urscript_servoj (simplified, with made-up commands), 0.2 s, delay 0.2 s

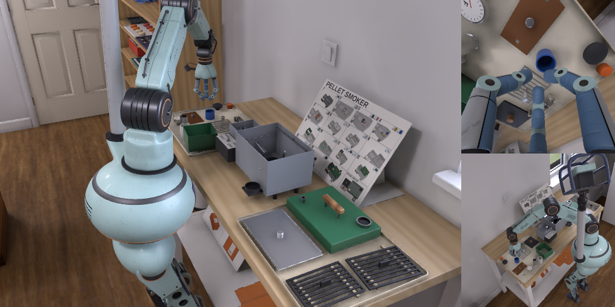R joints -53 44 80 -4 54 46, 357 476 114, 0 0 -100, 99 17 0, 19, tips 0 -18 146, 15 9 146, -15 9 147. Torso joints 321. Base. Camera -236 -1088 786, 36 79 -50, 91 -41 -1
servoj([-0.9254, 0.7700, 1.3906, -0.0679, 0.9424, 0.7976])
rq_move(221)
set_thumb([0.000, -0.018, 0.146])
set_index([0.015, 0.009, 0.146])
set_middle([-0.015, 0.009, 0.147])
set_torso([0.321])
set_base([0.000, 0.000, 0.0000])

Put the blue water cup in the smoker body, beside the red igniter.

servoj([-0.9470, 0.8190, 1.3128, -0.0702, 0.9633, 0.7885])
set_middle([-0.015, 0.009, 0.146])
